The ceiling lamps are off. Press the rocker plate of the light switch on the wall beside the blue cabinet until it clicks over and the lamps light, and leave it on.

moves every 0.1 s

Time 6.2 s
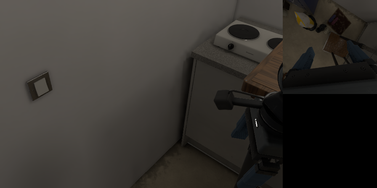C541 R548612338486598517510485598094e599600264

R501499501500500500460
R497501505500500501460
R490504510500501502460
R480510518501503505460e483503504
R470515527502504507460e477505505
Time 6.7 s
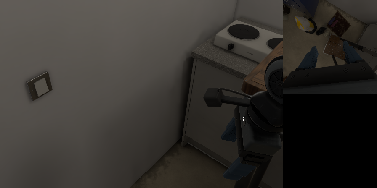C541 R542615343481597518513484598068e595601265

R463519533503504509460e471506508
R460521535503505510460e458517509
R459522536503505510460e452524511
R458522537503505510460
R458521537503505510463
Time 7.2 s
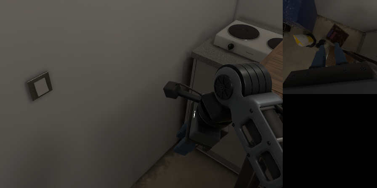C541 R521626361468591525524482595023e575608271

R459520537503505511500e468513516
R458521537503504511500e470512517
R459520537503505511500e470514518
R458520537503505510500e470515519
R458520537503505510500
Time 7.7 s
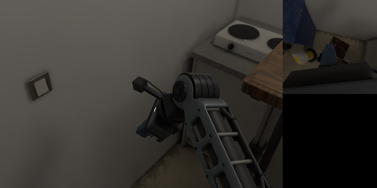C541 R499638380456583533536483592000e558615280

R458519537503505511500
R459519537503505511500
R459519537503505511500e474519523
R459519537503504510500e476519523
R459518536503504510500e476521526
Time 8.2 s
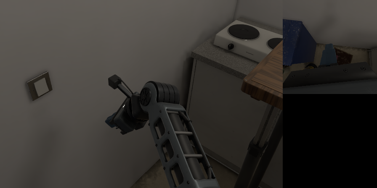C541 R478649399445573541546486588000e544625293

R458518537503505511500e477524526
R458517537503505511500e478524528
R459517537503505511500e480523529
R459517537503505510500
R458516537503505510500
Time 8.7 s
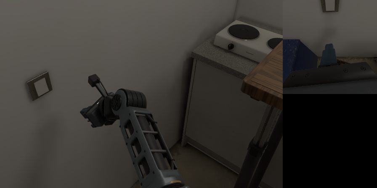C541 R456658418438561550556490582000e533637309

R458515537504504511500e484519534
R458515537504504511500e486514536
R459512537503505511500e487515539
R460512536503505510500
R463508534503504509500
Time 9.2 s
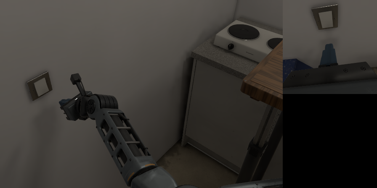C541 R434666438433546558564496576000e526645329

R467506530502503508500
R474502523502502507500
R483500515501501505500
R491498507501501503500
hold
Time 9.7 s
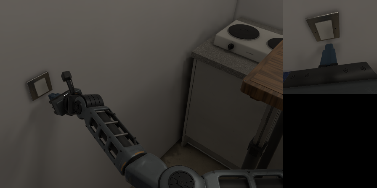C541 R424668447432540562567500574000e524649344

hold
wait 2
R501498501
R502497501
R503496500
hold
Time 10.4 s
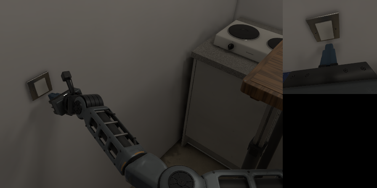C541 R424667447432539562567500574000e524649344

hold
hold
R501498501
R499498502
R498498502
R498498502
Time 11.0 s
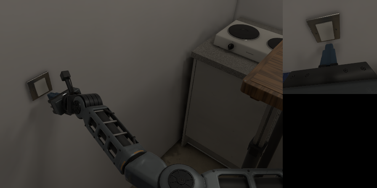C541 R423667447432539562567500574000e524649345

R497498502
R497499503
R497499503
R497499502
R497498502
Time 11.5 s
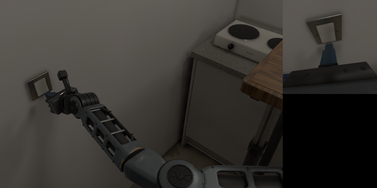C541 R421668449432539562567500574000e524649348

R497498503
R498498503
R498498503
R497498502
R497498503
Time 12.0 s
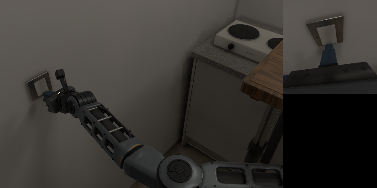C541 R419668450432539562567500574000e524650352

R498498503
R498498504
R498498503
R498497503
R499497503
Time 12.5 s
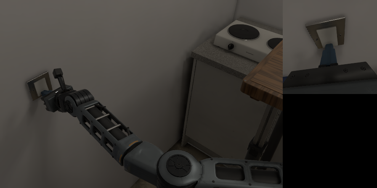C541 R416668452432539562567500574000e524650356

R499498503
R499498503
R499498503
R502498500
hold
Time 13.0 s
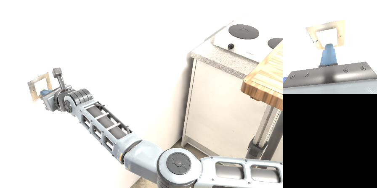C541 R416668452432539562567500574000e524650358

hold
hold
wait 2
R507497495500500500540
R514497489500500500540
R522497481500500501540
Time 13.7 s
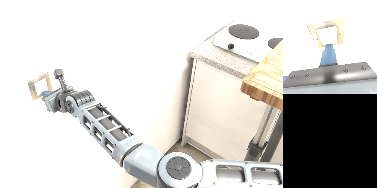C541 R418668450432539562567500574000e524650352

R529498477500500500540
R533499473500500500540
R534498473500500500540
R532498474500500500540
R529498477500501500540
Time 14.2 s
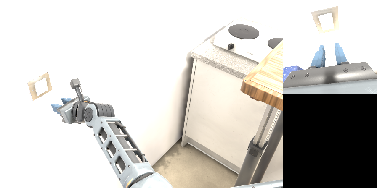C541 R433668437431539561567500575034e526652328

R523498482500501500540
R517498487500500499540
R510499494500500499540
R505499498499500500533
hold
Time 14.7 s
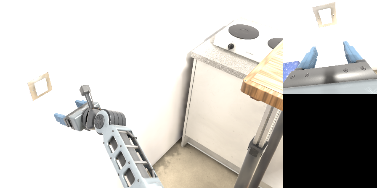C541 R440668431432539561567500574079e528654319

R501498500500500500500
hold
hold
hold
hold
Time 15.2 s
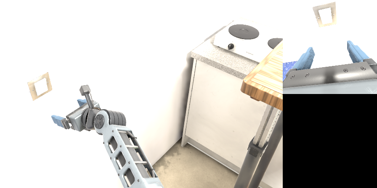C541 R440668431432539561567500574094e528654319

hold
hold
hold
hold
hold
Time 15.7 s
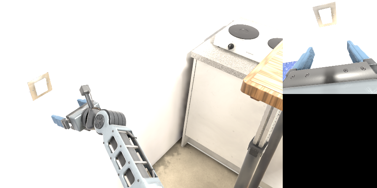C541 R440668431432539561567500574094e528654319

done
